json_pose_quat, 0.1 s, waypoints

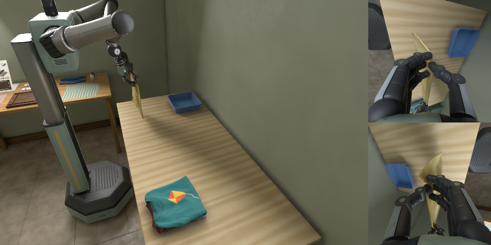R 412 -109 332, 34 7 -94, -94 1 -34, 1, tips 0 -5 143, 23 2 144, 0 13 148, -23 3 145. L 409 104 332, 34 -7 -94, 94 3 34, 3, tips 0 7 143, 23 -4 144, 0 -13 148, -23 -4 145. Base. Camera 291 -1400 897, 28 77 -57, 94 -34 0
{"right": {"position": [0.412, -0.109, 0.332], "rotation": [0.149, -0.696, 0.695, -0.096], "gripper": 0.001, "thumb": [0.000, -0.005, 0.143], "index": [0.023, 0.002, 0.144], "middle": [0.000, 0.013, 0.148], "ring": [-0.023, 0.003, 0.145]}, "left": {"position": [0.409, 0.104, 0.332], "rotation": [0.148, 0.689, 0.703, 0.097], "gripper": 0.003, "thumb": [0.000, 0.007, 0.143], "index": [0.023, -0.004, 0.144], "middle": [0.000, -0.013, 0.148], "ring": [-0.023, -0.004, 0.145]}, "base": [0.000, 0.000, 0.000]}

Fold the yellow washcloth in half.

{"right": {"position": [0.412, -0.110, 0.331], "rotation": [0.147, -0.690, 0.702, -0.094], "gripper": 0.000, "thumb": [0.000, 0.004, 0.139], "middle": [0.000, 0.001, 0.144], "ring": [-0.023, 0.001, 0.144]}, "left": {"position": [0.409, 0.105, 0.331], "rotation": [0.147, 0.689, 0.703, 0.098], "gripper": 0.000, "thumb": [0.000, 0.000, 0.139], "index": [0.023, -0.005, 0.144], "middle": [0.000, -0.003, 0.144], "ring": [-0.023, -0.002, 0.144]}, "base": [0.000, 0.001, 0.000]}
